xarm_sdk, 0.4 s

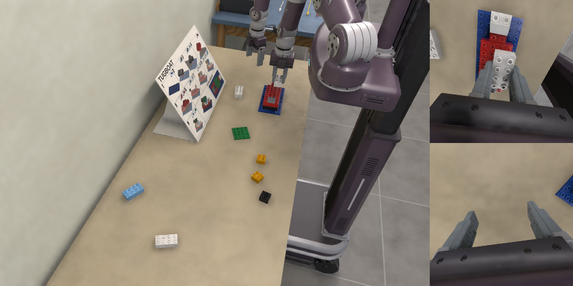R 387 -351 79, -1 0 -100, -68 74 1, 85. L 250 -176 105, 0 1 -100, -100 -2 0, 30. Base. Camera 196 1093 954, 18 -68 -71, -96 -27 2
right.set_servo_cartesian([387.0, -351.0, 78.7, 179.7, -0.4, -137.4])
right.set_gripper_position(773)
left.set_servo_cartesian([250.1, -175.6, 105.0, 179.8, 0.5, -88.7])
left.set_gripper_position(275)
base.move(0.0, 0.0, 0.0)

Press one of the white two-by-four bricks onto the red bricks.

right.set_servo_cartesian([386.0, -351.1, 79.2, 179.7, -0.3, -137.4])
left.set_servo_cartesian([249.9, -176.2, 96.6, 179.9, 0.4, -88.8])
left.set_gripper_position(176)
base.move(-0.2, 0.0, 0.0)
